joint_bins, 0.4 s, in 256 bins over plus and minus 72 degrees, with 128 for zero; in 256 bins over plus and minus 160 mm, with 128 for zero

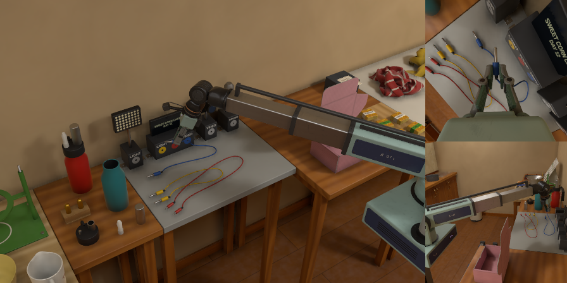R joints -36 95 162 215 10 -73 -24, 770 571 130, 21 35 -91, 86 -51 0, 12. Torso joints 654. Base. Camera -532 1231 1248, 67 -42 -61, -53 -85 0

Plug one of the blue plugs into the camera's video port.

131 128 100 99 108 129 177 1 128 128 128 128
